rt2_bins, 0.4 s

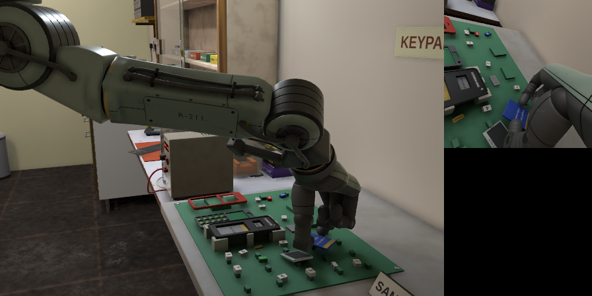R 596 21 16, 0 0 -100, 69 73 0, 16, tips 22 31 129, 23 80 130, 8 52 81, -13 49 72. Base. Camera 397 -592 342, 7 96 -26, 100 -8 -1

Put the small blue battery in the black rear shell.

0 128 128 130 128 128 128 253 128 128 128 128 128 128 128 129 127 128 129 126 128 128 128
